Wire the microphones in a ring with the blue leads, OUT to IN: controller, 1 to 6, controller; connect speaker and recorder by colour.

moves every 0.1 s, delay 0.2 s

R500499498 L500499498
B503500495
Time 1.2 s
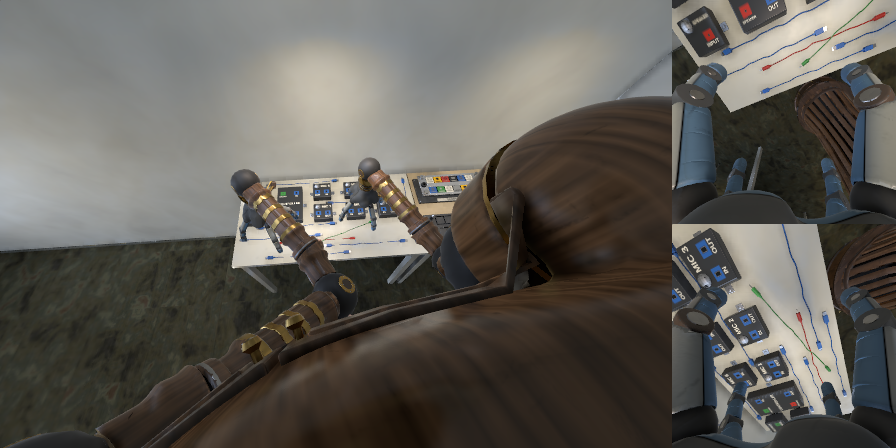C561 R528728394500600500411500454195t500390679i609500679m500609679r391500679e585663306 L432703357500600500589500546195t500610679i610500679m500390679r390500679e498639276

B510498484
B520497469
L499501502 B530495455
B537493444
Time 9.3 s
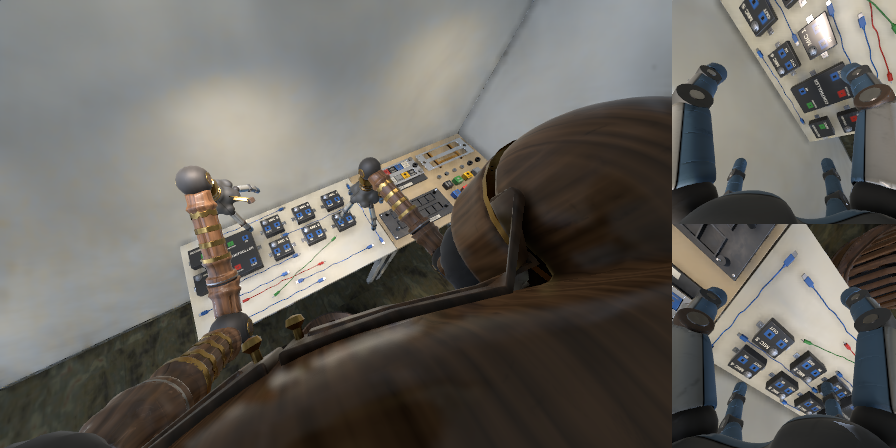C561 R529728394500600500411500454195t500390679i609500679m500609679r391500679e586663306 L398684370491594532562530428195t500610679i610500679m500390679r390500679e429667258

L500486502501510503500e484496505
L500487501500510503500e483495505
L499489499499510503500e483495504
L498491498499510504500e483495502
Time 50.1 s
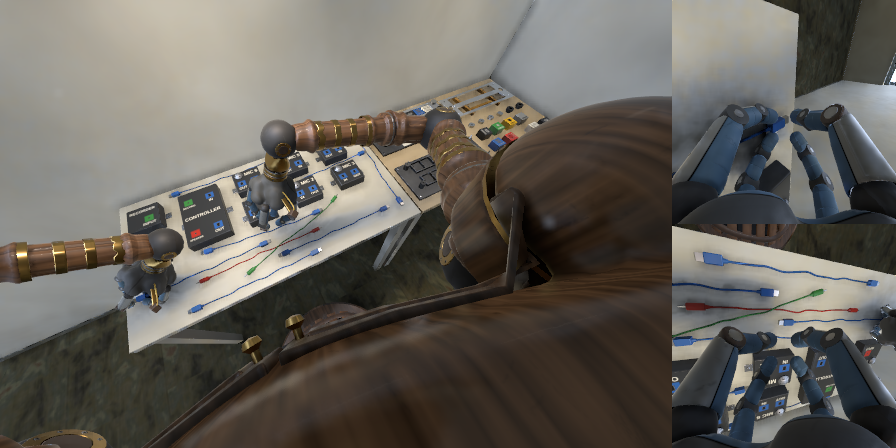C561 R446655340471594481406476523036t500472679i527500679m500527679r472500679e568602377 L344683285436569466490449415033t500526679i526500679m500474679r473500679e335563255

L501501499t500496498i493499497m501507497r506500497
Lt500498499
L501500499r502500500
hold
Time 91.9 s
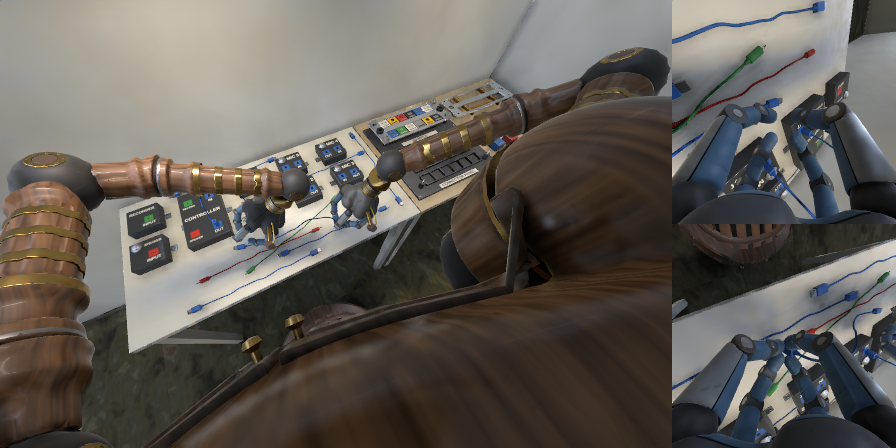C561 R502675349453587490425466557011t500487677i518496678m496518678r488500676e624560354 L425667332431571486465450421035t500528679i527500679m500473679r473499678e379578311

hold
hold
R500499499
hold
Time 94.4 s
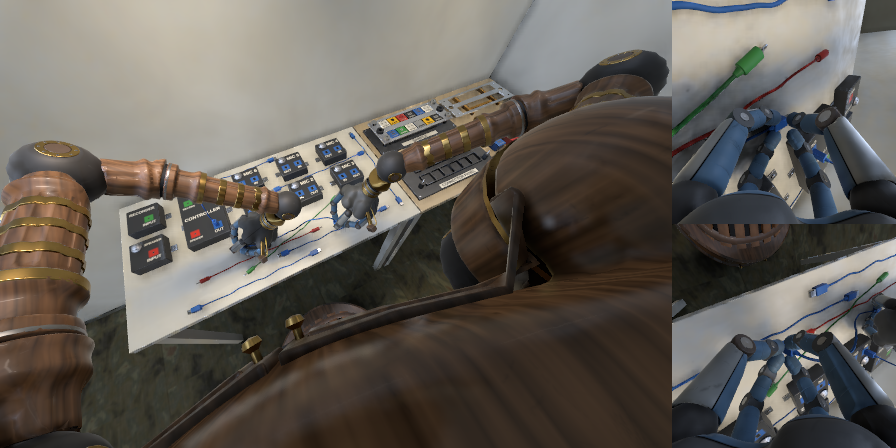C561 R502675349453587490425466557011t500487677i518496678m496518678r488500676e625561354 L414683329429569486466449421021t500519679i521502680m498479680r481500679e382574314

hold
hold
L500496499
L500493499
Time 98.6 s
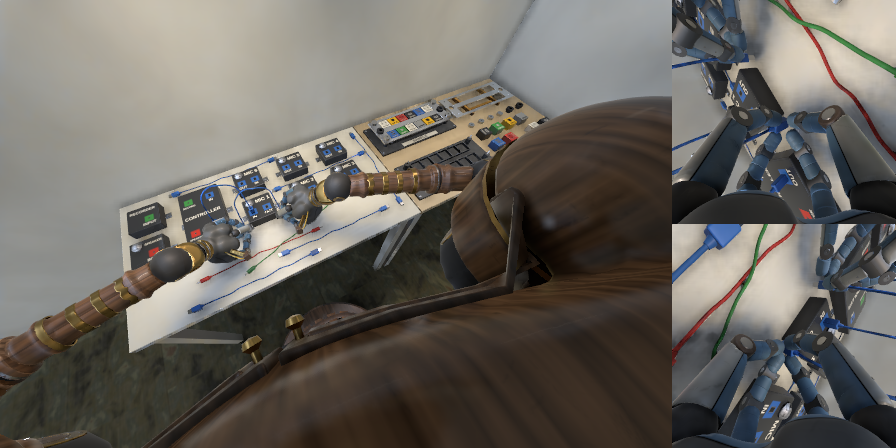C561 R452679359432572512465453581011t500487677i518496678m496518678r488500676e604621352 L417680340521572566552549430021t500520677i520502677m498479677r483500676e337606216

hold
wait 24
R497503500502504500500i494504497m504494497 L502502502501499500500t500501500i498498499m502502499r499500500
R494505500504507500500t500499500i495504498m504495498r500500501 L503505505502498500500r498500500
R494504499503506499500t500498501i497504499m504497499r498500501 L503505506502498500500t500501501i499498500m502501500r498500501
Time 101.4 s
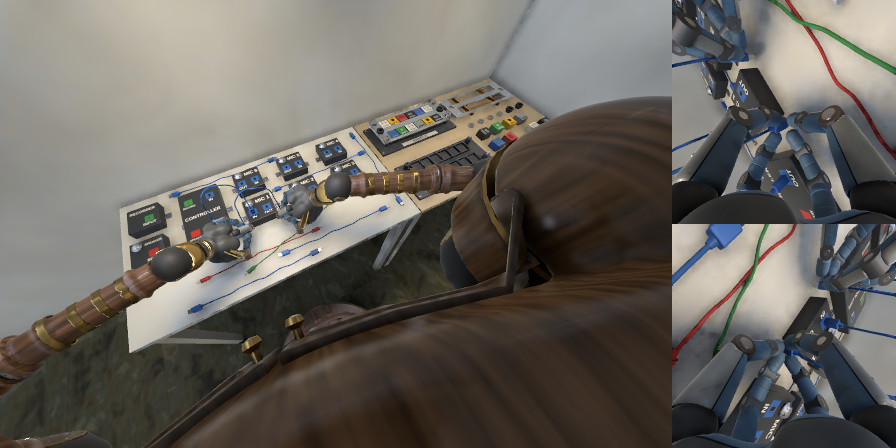C561 R452679359432572512465453581011t500487677i518496678m496518678r488500676e604620352 L417680340521572566552549430021t500520677i520502677m498479677r483500676e337606216

R495501500501504497500t500494502i501504500m504501500r493500502 L502502506t500501501r498500501
R496500501499502493500t500492502i503504500m504503500r491500502 L501500505496500502500i499498499r498500501
R497498501497500488500i504504500m504504500r492500502 L501498504491500503500t500501500m502500499
R498497501495500486500i504505501m505504501 L501498504487500504500i500498500m502500500
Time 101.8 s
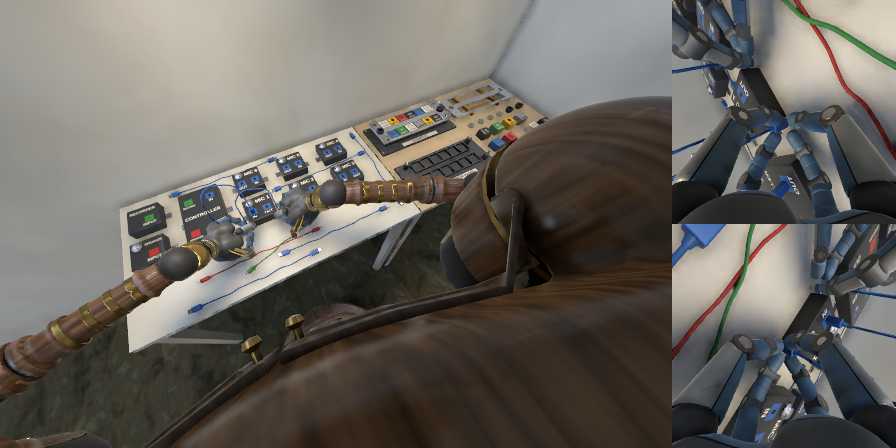C561 R449681360434573520470451582014t500485678i518496678m496518678r486500677e600629348 L418681343520570568554550432023t500521677i520502678m498479677r481500676e339611217

R498497500496500487500 L501497503486500505500
R499497499498500491500m504501500 L502496501488500505500
R500498499499500496500i500503500m503500500 L502497500491500503500e498479531
hold
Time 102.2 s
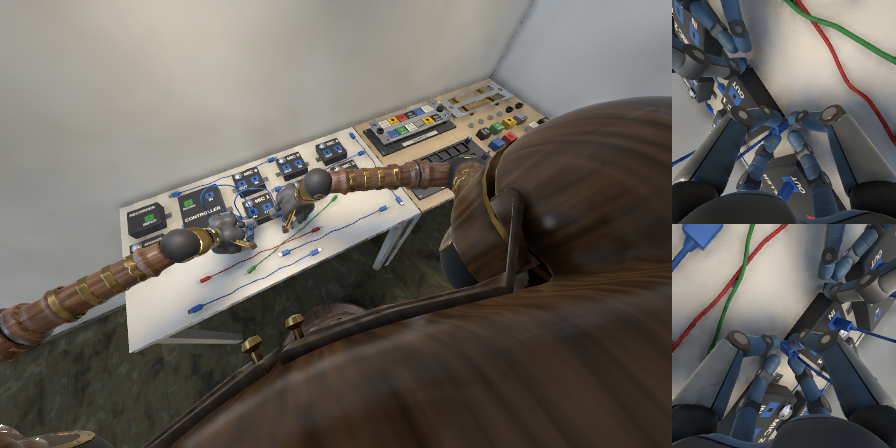C561 R449681360449585516462462584025t500478679i523499679m499523679r478500679e589623359 L418681344516582555551541424024t500522677i520503677m498478677r479500677e336601232

hold
Rm502498499 L501499499
R500499499i498502499
hold
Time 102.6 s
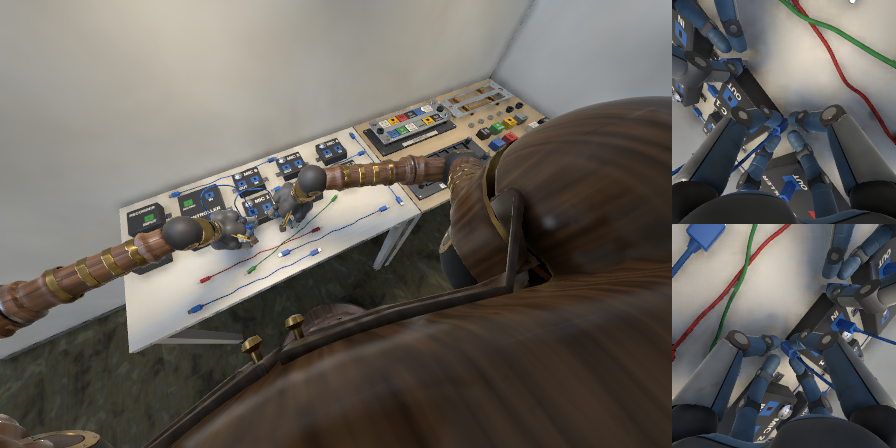C561 R449681360452586515461464585026t500478679i524501679m500524679r478500679e586622361 L418681344514586548550536421025t500522677i521502678m498478678r479500677e335596240

Ri498501499m502497499
hold
Ri497501499
hold
Rm501497499
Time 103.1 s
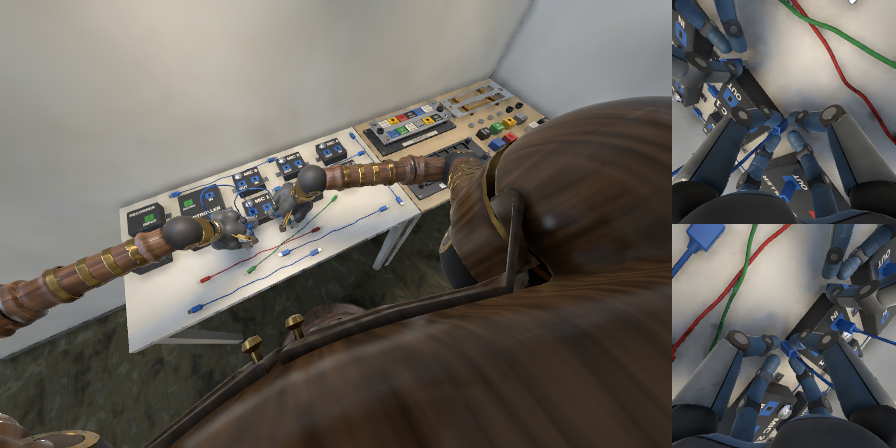C561 R449681360452586515461464585025t500478679i523500679m500523679r478500679e586622361 L418681344514586548550536421025t500522677i521502678m498478678r479500677e335596240

hold
Rm501496499
Ri496501499
hold
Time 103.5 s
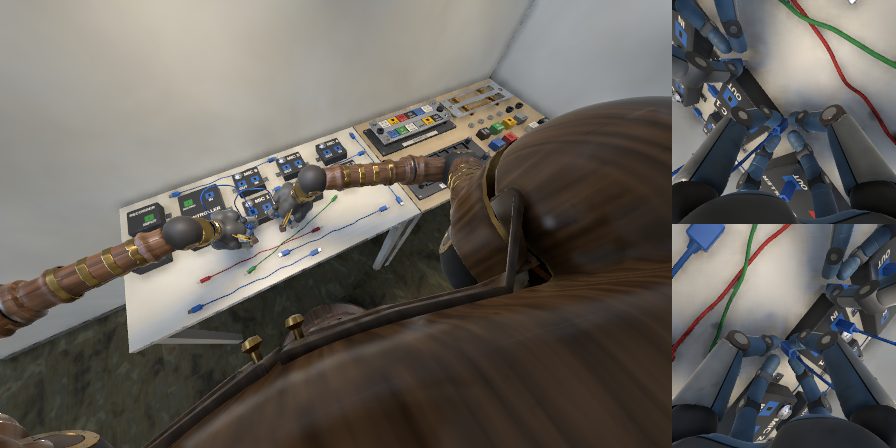C561 R449681360452586515461464585025t500478679i523500679m500523679r478500679e586622361 L418681344514586548550536421025t500522677i521502678m498478678r479500677e335596240

hold
Ri496502498m502497498
hold
hold
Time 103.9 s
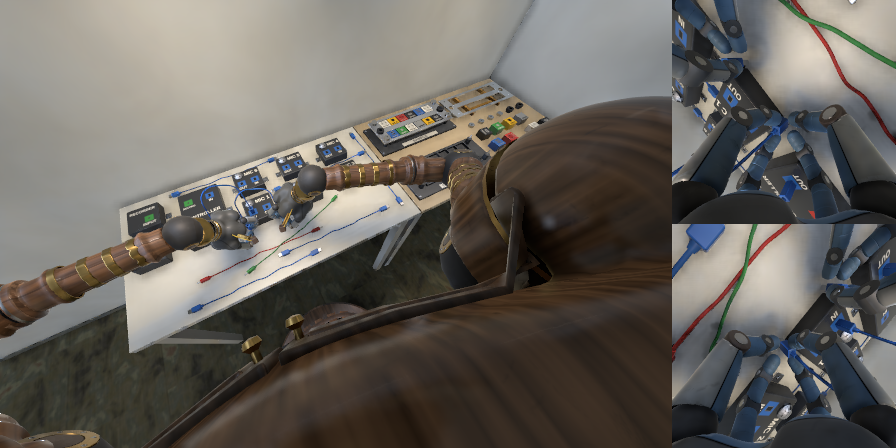C561 R449681360452586515461464585024t500478679i522499680m499522679r478500679e586622361 L418681344514586548550536421025t500522677i521502678m498478678r479500677e335596240

Ri497503498
hold
Rm503497498
hold
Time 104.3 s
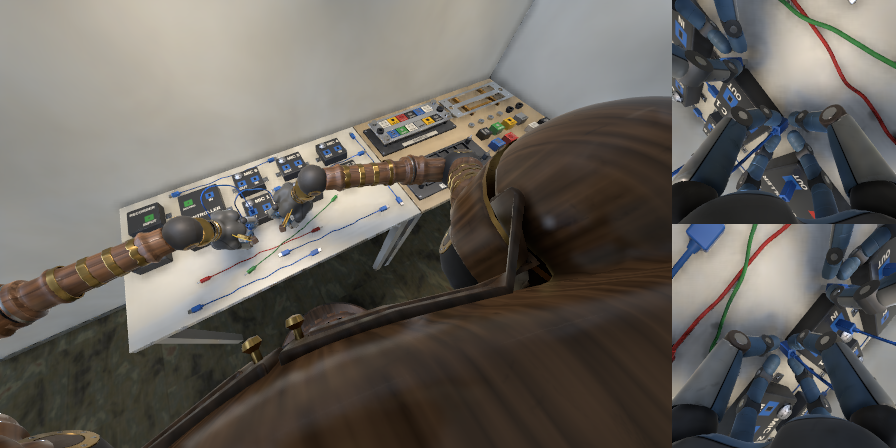C561 R449681360452586515461464585024t500478679i522499679m499522679r478500679e586622361 L418681344514586548550536421025t500522677i521502678m498478678r479500677e335596240

Rm503497499
hold
Rm504497499
hold
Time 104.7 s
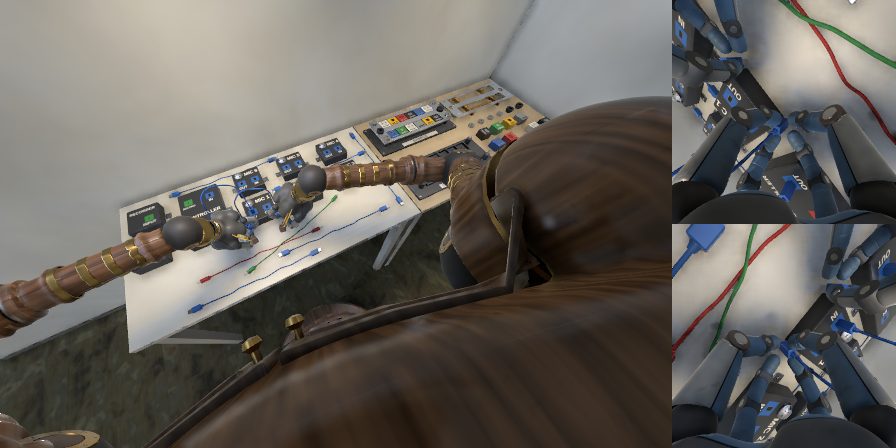C561 R449681360452586515461464585024t500478679i522499679m499522678r478500679e586622361 L418681344514586548550536421025t500522677i521502678m498478678r479500677e335596240

hold
R505493499500498500500i497503498 L500493498500502501500t500499500i498498499m502503499r501500500
R509486500500495499500t500503500i498502499m502498499r502500500 L501486496499505501500t500498499i496498498m502504498r503500499
R514476503500490498500t500505500i499501500m500499500r505500500e512468514 L504476497499511501500m502505498
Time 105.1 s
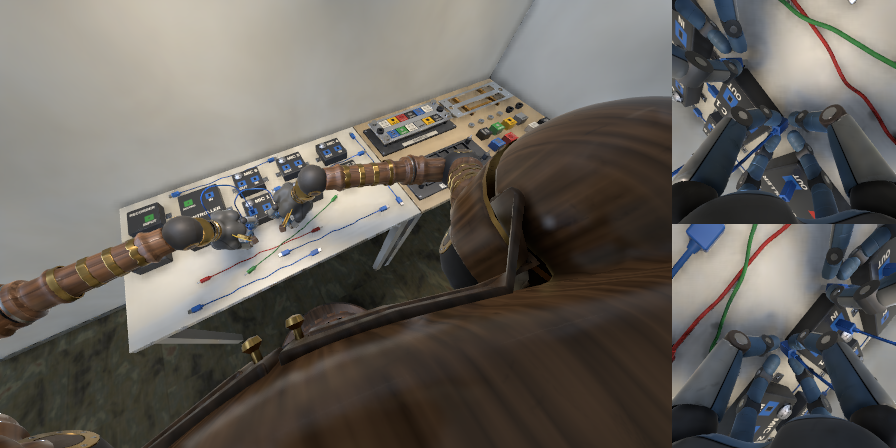C561 R449681360452586515461464585025t500478679i522500679m500522679r478500679e586622361 L418681344514586548550536421025t500522677i521502678m498478678r479500677e335596240

R518470507500484498500t500505500i500501500e516454518 L507469502499518501500t500498500i495498498r503500499
R521469516501477498500t500504500m500499500r505500500 L511469512498524501500t500499500
R523472526500474498500t500502499i495500498m501494498r503500498 L517473523499527500500t500499500m502504498
R523480535500475499500t500503497i491500496m501491496r505500496 L521479533501526499500
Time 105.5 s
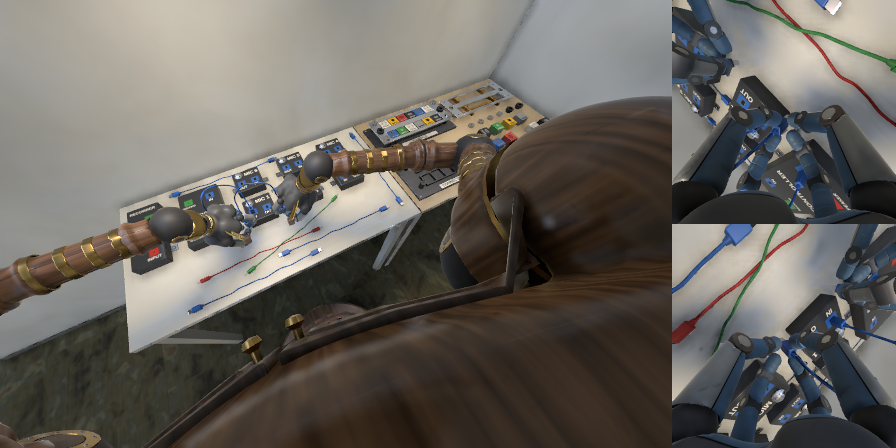C561 R455671361452587508448464578021t500482679i523500679m499523679r481500679e592609366 L420672344520587545536536414022t500520677i520502677m498479677r482500676e333582244

R521488538500478501500 L521487538502524499500e516473546
R516495535499483502500 L517495535502519499500t500499500i495498498m502505498r501500500
R510500527500488501500 L511500528502513499500
R503503517500494500500 L505503517
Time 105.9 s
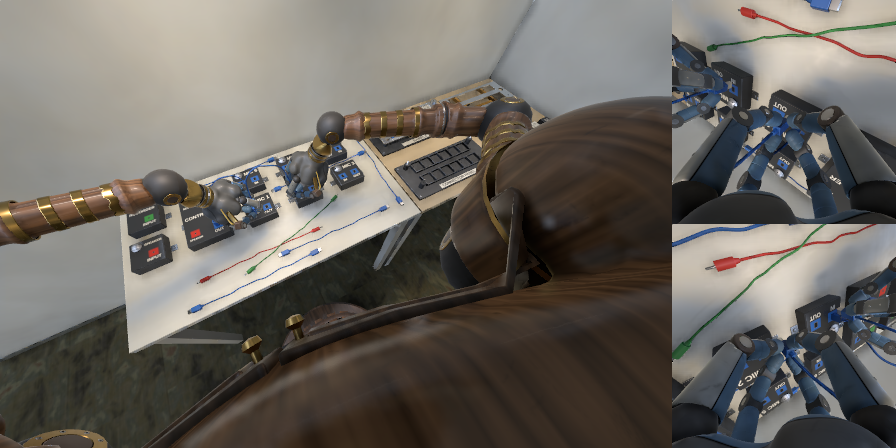C561 R464662374453588491423465553014t500486677i521497678m498519678r487500676e600589369 L428663356535587534500536407021t500520677i519502677m498479677r483500676e337563262

R499505508500498500500 L500505508501502499500t500499500m503505498
R499504502 L498504502
R500501499501500500500 Li495497498r500499500
R500499499i494503497 Lt500499500m503505498r500499500
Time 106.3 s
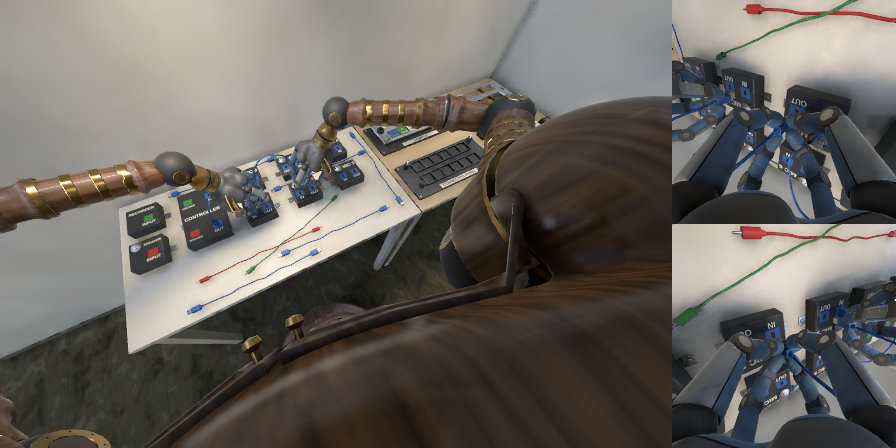C561 R466663382454587485418464545013t500486676i520497678m498519678r487500675e600589369 L431663364540587530489537408019t500519677i519503677m497480677r484501675e340565269

hold
Lr500499500
Li495497498r501499500
hold
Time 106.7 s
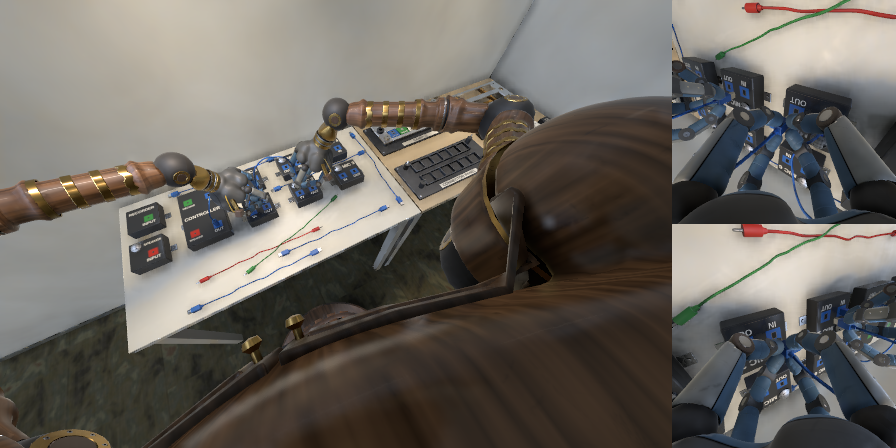C561 R466664383454587485418464544013t500486676i520497678m498519678r487500675e600589369 L431664365540586531489538408018t500517677i519503677m497480677r485501675e340566269

L499499499m503506498
Lt500499500
Li494497498
hold
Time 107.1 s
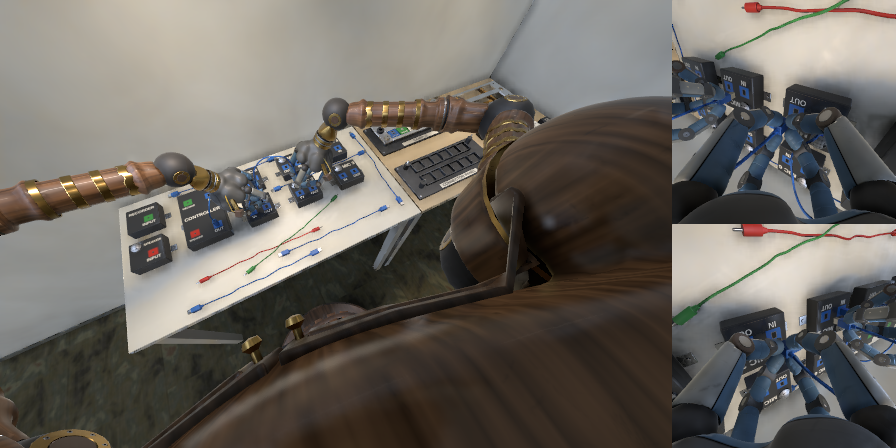C561 R466664383454587486418464544013t500486676i520497678m498519678r487500675e600589369 L431664365540586531489538408017t500517677i518503678m497480677r486500675e340566269

hold
Lt500499500i494496497r500500501
Lm503506498
Lm503506497r501500500
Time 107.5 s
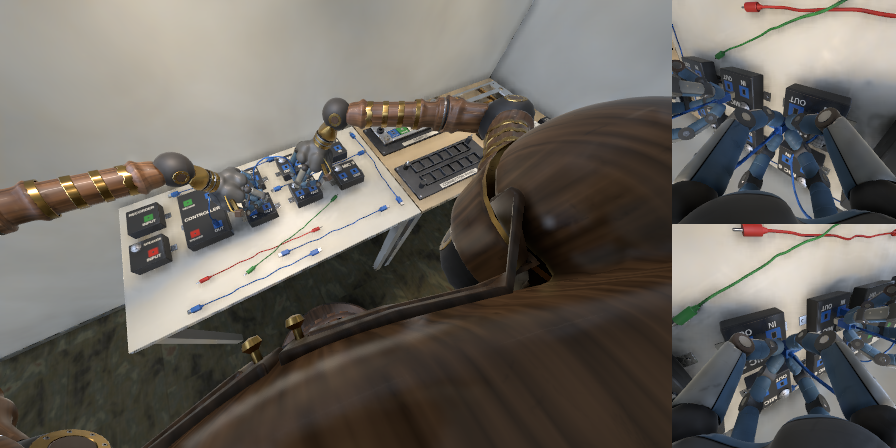C561 R466664383454587486418464544013t500486676i520497678m498519678r487500675e600589369 L431664365540586531489538408016t500516677i518504678m497481678r486500675e340566269

Li494496497m504507497
Li493496497m504507497
R499499499m503495497 L500500498
R499502499500498500500 L500503499500502500500
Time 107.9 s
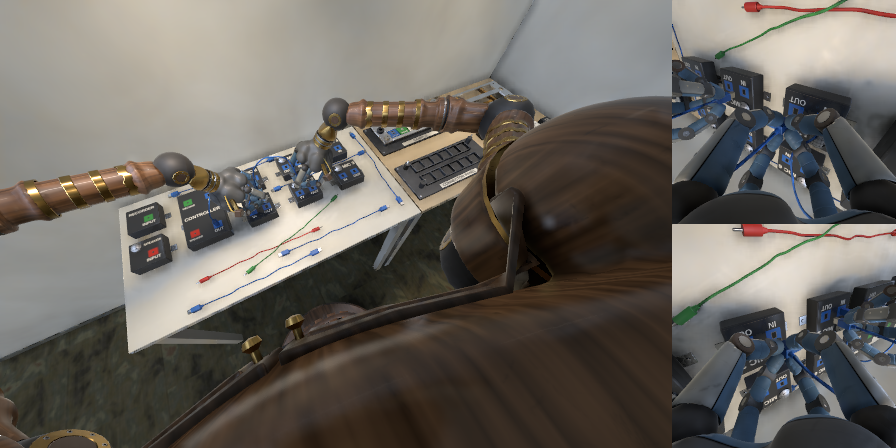C561 R466664383454587486418464544013t500486676i520497678m498519678r487500675e600589369 L431664365540586531489538408015t500515677i518504678m496481678r487501675e340566269

R499506499501495500500 L500507499499504500500t500499500e503506505
R498510500501493500500 L500510499499505500500e503508505
R497511500501492500500 L500511500499506499500e504511506
R498509500500494500500 L501509500499505499500r501500500e502511503
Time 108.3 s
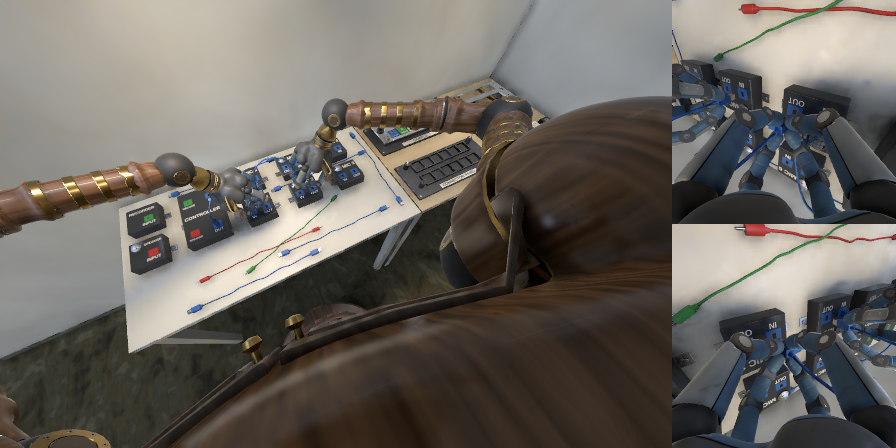C561 R466665383454587485417464542013t500486676i520497678m498519678r487500675e599590369 L431665365541586529487537408015t500515677i518504678m496481678r487501675e340567269

R499505499500497500500 L501505499
R500504498501499498500 L501504498499500502500
R500503498502500497500 L501503499498500505500
R499501499503500495500 L502502499497500506500
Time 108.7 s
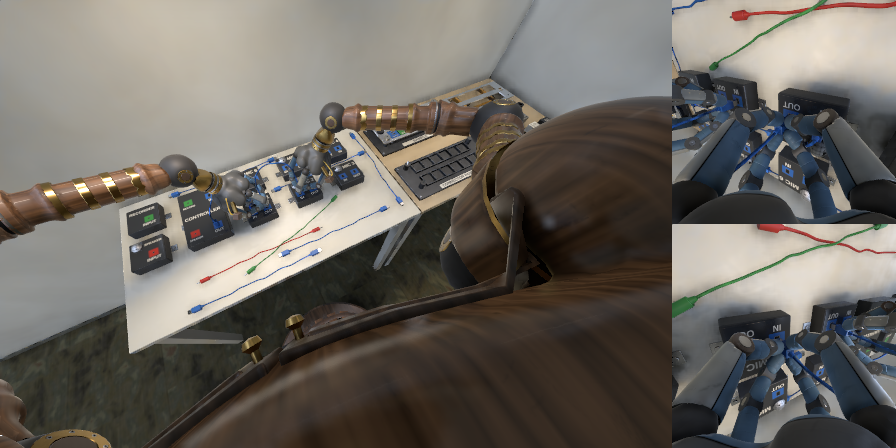C561 R465670383456587480413463533013t500486676i520497678m498519678r487500675e596592370 L431670365544586525481536409014t500515677i518504678m496481678r488500675e341570270

R499500499503500494500 L502501500496500506500
Rm502495498 L500501499497500504500
Lm503508497
L500501498
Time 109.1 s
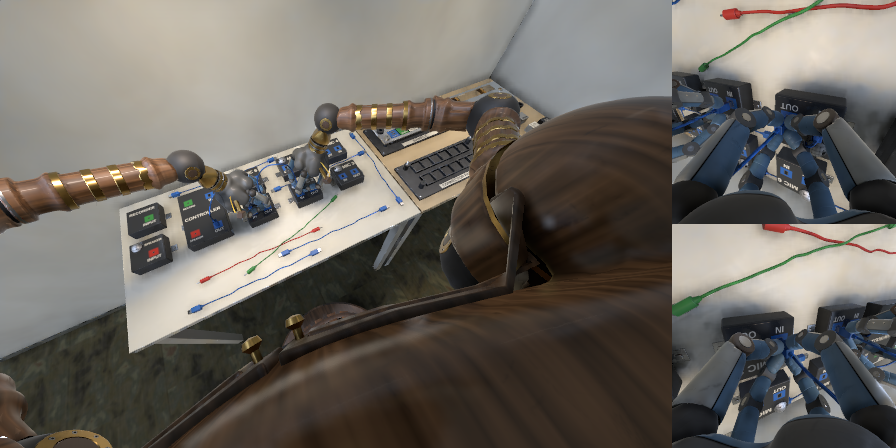C561 R465671383462591484411468532013t500486676i520497678m498519678r487500675e593589373 L431671365536591521478530407014t500515677i518504678m497481678r488500675e344566276

hold
hold
hold
hold
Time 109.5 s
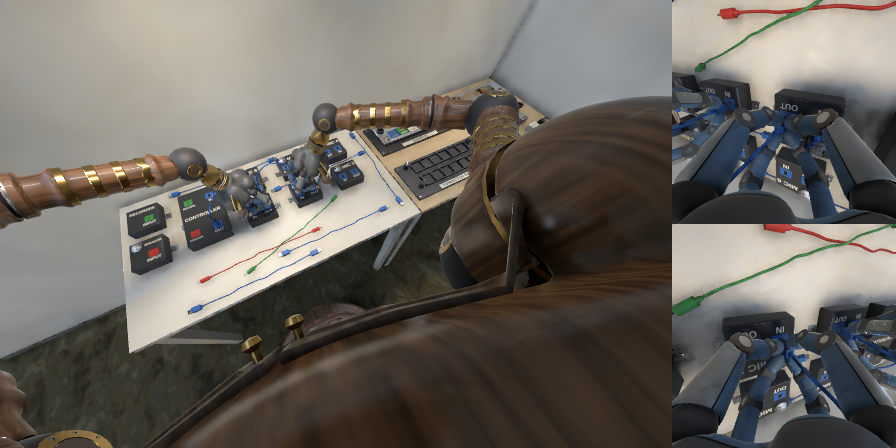C561 R465671383462591484410469532013t500486676i520497678m497519678r487500675e592589373 L431671365535591520478529407014t500515677i518504678m496481678r488500675e345565277

R500500499t500502499i491503496m503492496r503500498 L500502498t500497498i489496495m504511495r504500498
R500501499t500509495i481503489m503481489r514500492 L500503498t500490494i479496488m504521488r514500492
R499503499t500517489i470503480m503470480r524500483 L500504498t500482488i468496478m504532478r524500482
R499504499t500517488i469503478m503469478r525500482 L500505498t500482488i466496476m503533476r526500480
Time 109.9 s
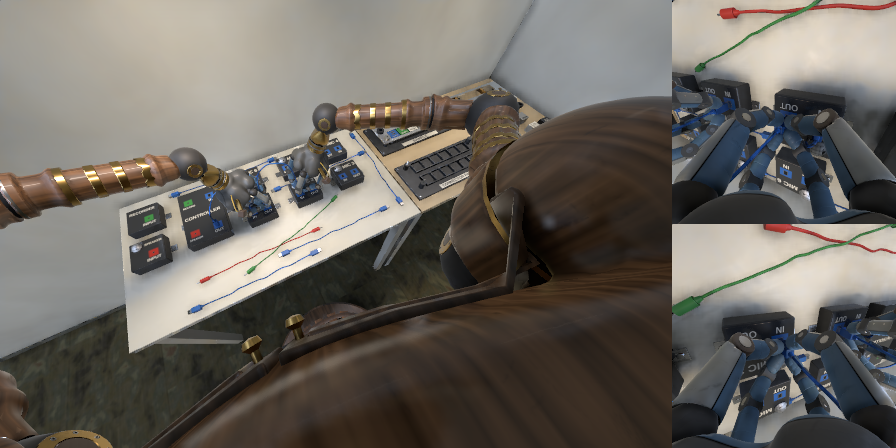C561 R465671383462591484410469532013t500486676i520497678m497519678r487500675e592589373 L431671365535591520478529407013t500514677i518504678m496482678r488500675e345565277

R499504498t500515490m504471480 L501506498r526500481
R499504498i470505479m504472480e496500502 L502507498t500485490m504532478
R499505497i471506480 L502507498500500500500
R499506497t500514490 L502508498i470492478
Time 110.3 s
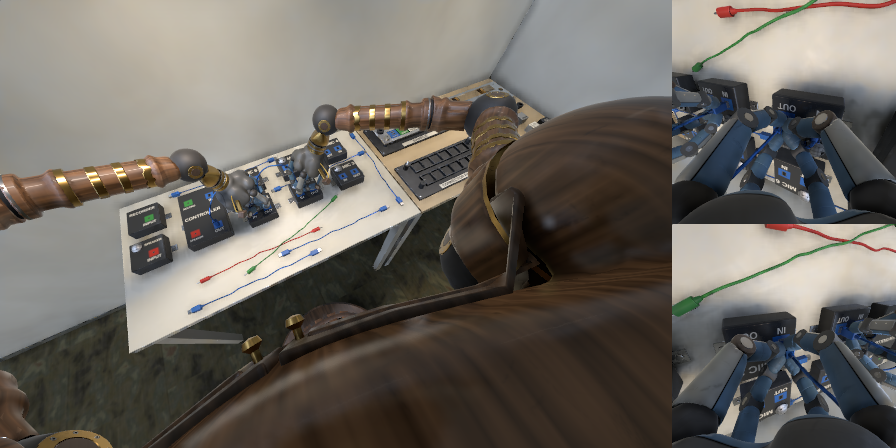C561 R465672383462591484410469532006t500490674i518495676m496516676r490501674e592590373 L431672365535591520478529407005t500509674i515507677m495485676r490499674e345566277

R499507498r523498483 L502510498e503507504
R498508497 L502511499e502506503
R498508497i471507481m505473481 L502511499
Li470492479
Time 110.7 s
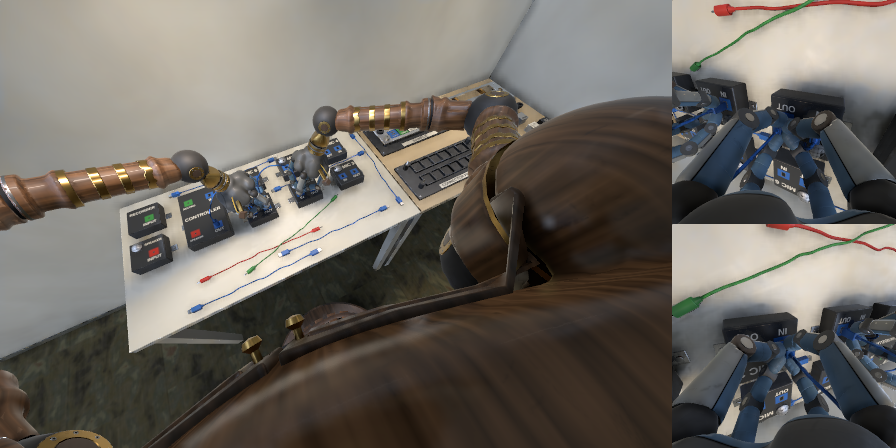C561 R465674384462591484411469532005t500491674i517495676m496516676r490501673e592590374 L431673366535591521478530407004t500508673i513508676m496485676r490498673e345566278

R498506497i471505480m504472480r523499484 L502508498
hold
hold
R498504497 L502506498
R498503497 L502504498
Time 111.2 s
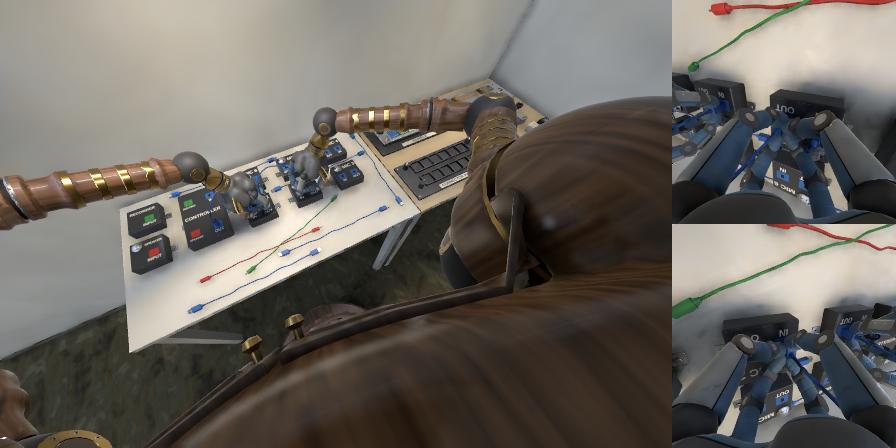C561 R465674384462591484411468532005t500491673i517495676m496516676r490501673e591590374 L430674366535591521478530407004t500508673i513508676m495485676r490498673e345567279

R498501497 L502502498
R498499497t500510493i478504486m503478486r518499488 L502500498i471493479m504530479r524502483
R499500497500500500500t500504498i492502496m501492496r506500496 L501501498t500494496i480493486m504522486r516502490
R500501498t500499500i500501500m500501500r500501500 L501502497t500507502i497493497m504504496r499502499
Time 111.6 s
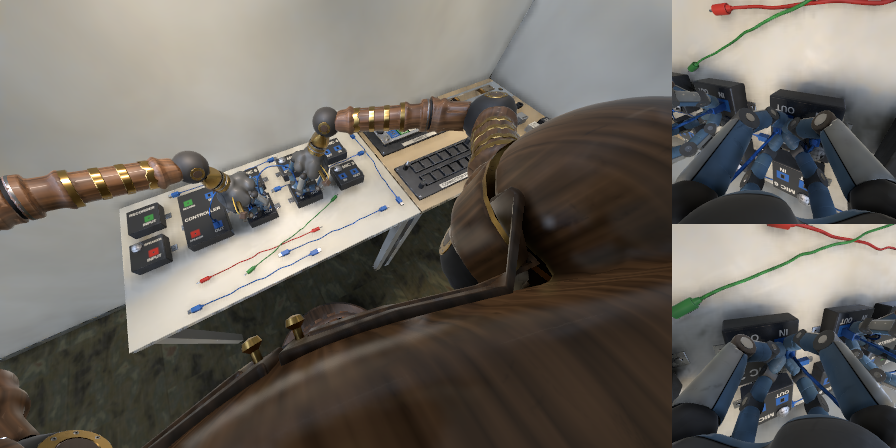C561 R465674383463591484410469532005t500491674i517495676m496515676r490501673e592590373 L431674366535592521478529407004t500508673i513508676m495485677r490498674e345566278

R500502498i501500500m500501500r499500500 L500503497t500516506i510493503m504492502r486501505
Rt500498500i502500500m500501500r498500500 Lt500516505i512492503m504490502r484501505
Rt500498500i502501500m501501500r498500500 Li513495504m505490503r483501506
Rt500497500i503501500m501503500r497500500 Lt500506502i510495502m505493502r486501504
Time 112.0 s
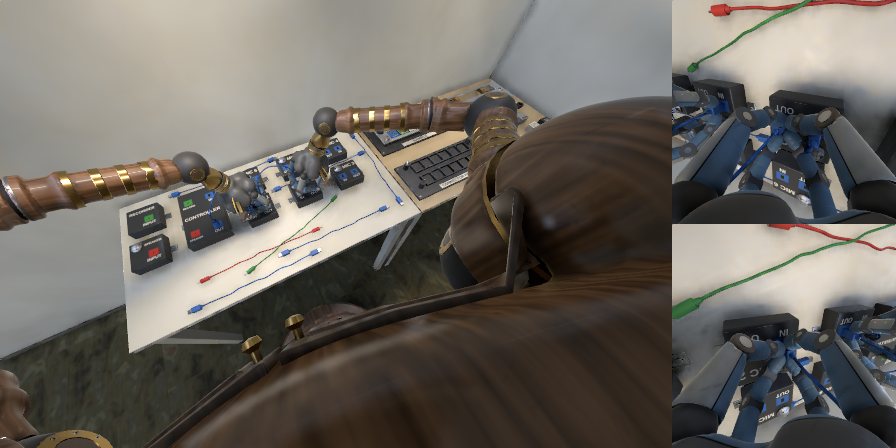C561 R465674383462591484411469532009t500489674i519494676m496518677r488501674e592590373 L431674365535592520478529407019t500519677i518505677m496480677r485499675e345567278

Ri503501500m501503499 Lt500506503i503498501m502498501
Ri502500500 Li499499499m500501500r490501503
Ri499500500 Lt500506503i497501499
Ri497500500m501500500 Lt500506503r492502503
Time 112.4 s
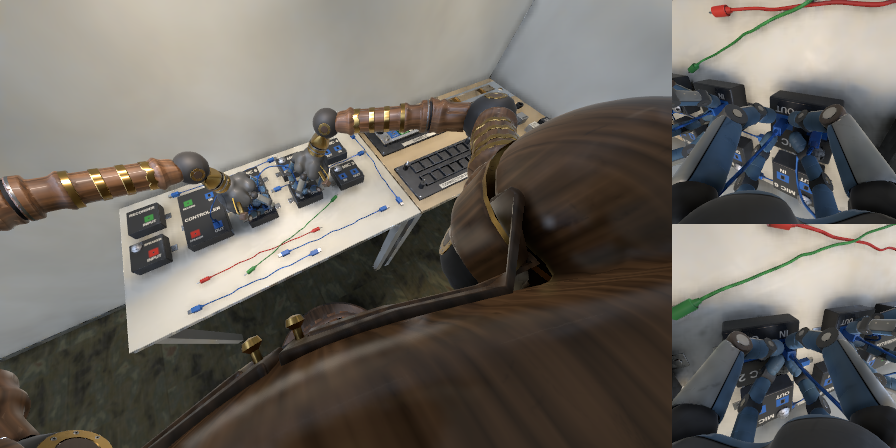C561 R465675383462591484411469532015t500486674i522495676m496520676r486501674e592590373 L431674365535592520477529407030t500522677i528499680m501473679r475499678e345567278

R500499499m500499501 Lt500507503
R500496499 L499498499
R500490499t500496500i502500500m500502500r497500500 L499492498t500510503i502500500m500498499r490502503
R500478499501500498500t500492503i505503501m502505501r492499503 L499480498499500501500t500509503m500498500e501486503
R500465499501500496500t500490504i506504502m503506502r490499504e496488505 L500466499498500503500t500501500e504473506
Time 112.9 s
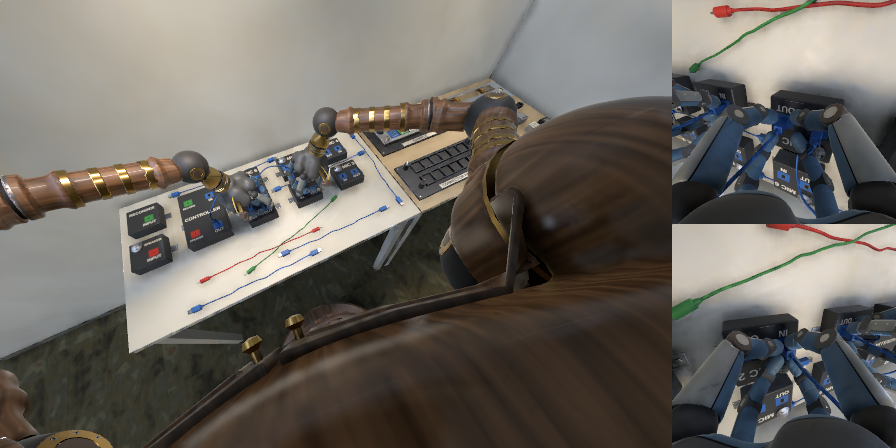C561 R465674383462591484411469532015t500485674i520495676m496521677r485501674e592590373 L431673365535592520477529407033t500527679i526500679m500474679r471500680e345566278

R500451499502500493500t500492503i505504502r491499504e486459513 L500452499496501507500t500496498r500501500e509462510
R500444498503500490500t500495502i504502501m502503501e479441518 L500443499495502509500r506499499e513454513
R501442501504500487500t500497501r497500502e475442515 L499440497494503510500r507499498e515451511
R505448505504501486500i502501501r498500501e474450511 L495444492494504510500e514455506
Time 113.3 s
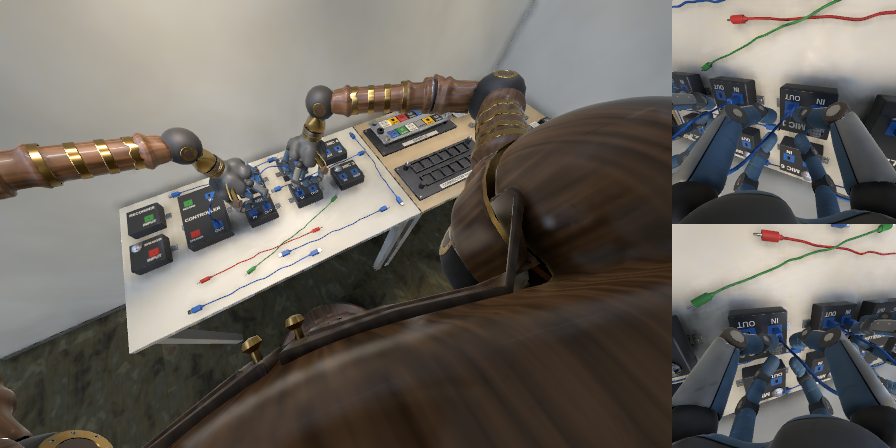C561 R466657383470594487408475531031t500475678i526499678m499526678r475500678e590580375 L430657365528595516475523406038t500530680i528500679m500472679r465502681e346555279

R512466515504502485500e475460508 L485456482496507509500r503499499
R520488525504503483500e477471506 L475470472498510508500
R528507534504505482500e478482505 L465482462499513506500
R532518539505506482500e478490505 L459490456499516505500
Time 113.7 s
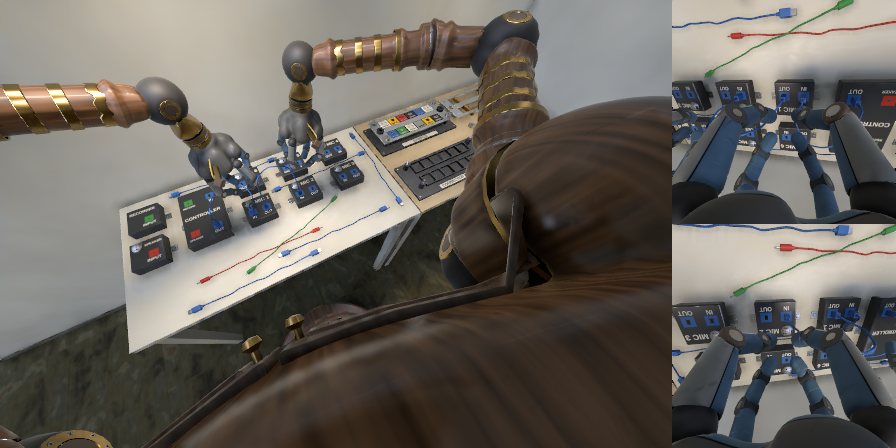C561 R470639388490599493406493533035t500473679i528500679m500527678r473500679e581557380 L425636359515598508464513408036t500528679i528500679m500472679r472500679e350534279

R534522541505506481500e475496506 L458493454499516504500
R535523542506506481500e474498506 L458494453499516504500e473512448
R535524542507505481500e473502506 L458494453499516504500e474519446
R534524542508505481500e471506506 L458493454499516504500e482506446
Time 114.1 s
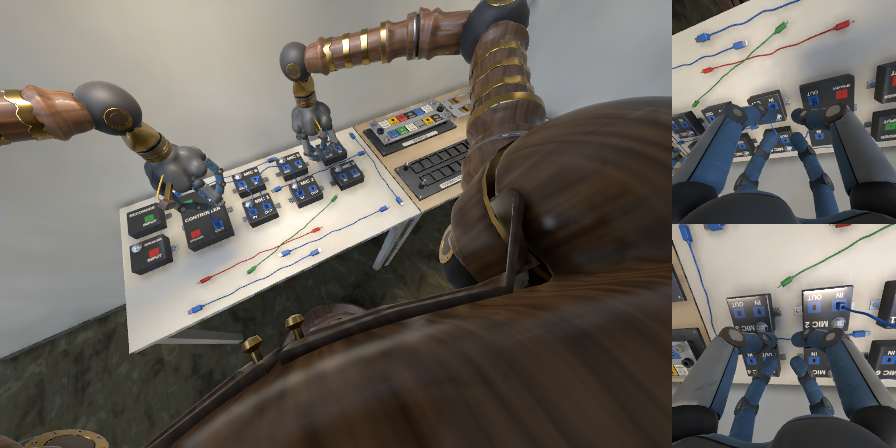C561 R484645404514599499409513540035t500473679i528500679m500527678r473500679e573551382 L410631343510599506446510416036t500528679i528500679m500472679r472500679e343526261

R535524542508505482500e469510506 L459493454499516504500e489496447
R535524541508505482500e468514505 L460493454498516504500e493495448
R534524540508504482500e468518505 L461493455498516504500e496495447
R531523537508504484500e469521503 L462494457498515503500e499496450
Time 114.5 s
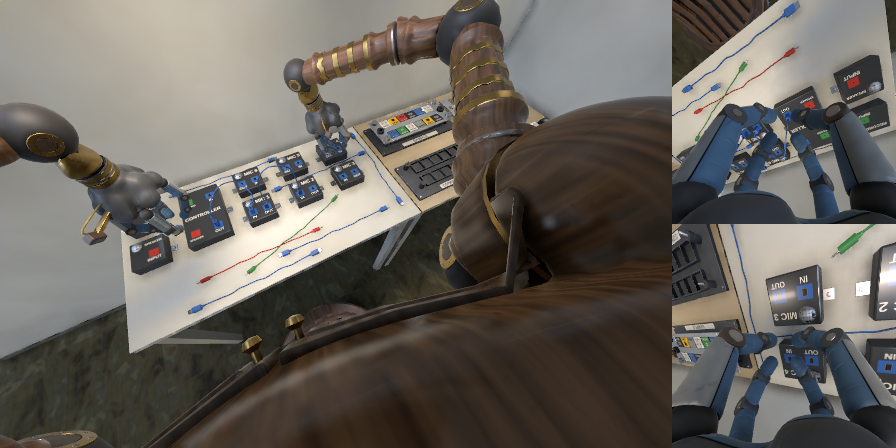C561 R500656423540591505419533549035t500473679i528500679m500527678r473500679e563552384 L392628323505600504427506432036t500528679i528500679m500472679r472500679e335529235

R524517528507503488500 L469495464498512503500e501497459
R516511517505501492500 L477496473498509502500e502498472
R508505508503500496500 L489498485499505501500
R504502503 L497499495
